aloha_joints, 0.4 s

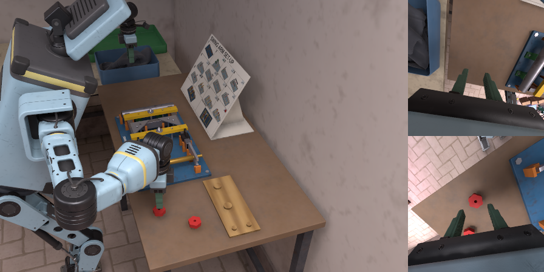R joints 114 91 -93 135 -94 86 -119, 329 -396 73, 0 0 -100, 30 95 0, 52. L joints 113 78 -69 122 98 -104 45, 395 385 182, 0 0 -100, 1 -100 0, 36. Torso joints 398. Base. Camera 133 -1350 1036, 27 76 -60, 95 -32 2
[1.964, 1.358, -1.211, 2.123, 1.704, -1.820, 0.784, 0.32, 1.993, 1.592, -1.621, 2.353, -1.647, 1.498, -2.072, 0.47, 0.398, 0.000, 0.000, 0.000]

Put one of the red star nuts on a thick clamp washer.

[1.964, 1.358, -1.211, 2.123, 1.704, -1.820, 0.784, 0.32, 1.942, 1.592, -1.654, 2.355, -1.704, 1.435, -2.044, 0.48, 0.398, 0.000, 0.000, 0.000]
